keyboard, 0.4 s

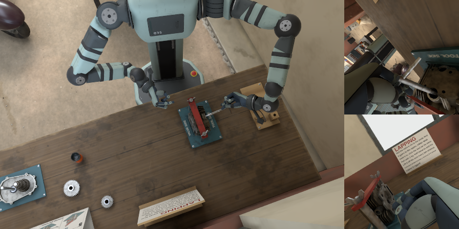R -28 1234 456, 97 17 -16, -16 1 -99, 0, tips 17 37 67, 15 40 104, 5 37 62, -8 34 55. L 190 1196 418, -91 28 -30, 14 -47 -87, 0, tips 12 -52 97, 18 -35 102, 4 -24 94, -9 -37 47. Base. Camera 1335, -2 95 31, 100 2 0

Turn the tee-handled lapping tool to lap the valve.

R> d1 L> a3 r3 w7 k12 e4 l4
